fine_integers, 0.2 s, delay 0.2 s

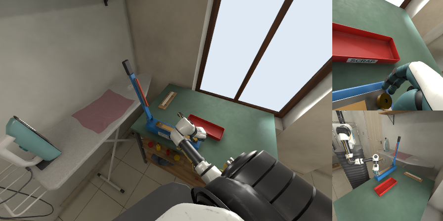R 310 -432 93, 0 0 -100, -24 -97 0, 35, tips 15 22 125, 24 72 125, 6 72 125, -10 40 66, -21 39 59. Base. Head -33 46. Camera 58 -47 792, 58 -37 -72, -54 -84 0
31011,-43235,9293,-31189,3745,7,3495,1511,2212,12472,2381,7234,12525,620,7180,12496,-989,4010,6604,-2131,3901,5949,0,0,0,-5691,8075

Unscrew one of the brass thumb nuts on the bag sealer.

30966,-43210,9540,-31199,3742,30,3603,1497,2098,12409,2376,7138,12477,620,7200,12502,-991,4012,6612,-2106,3903,5957,-1,4,-1,-5685,8074
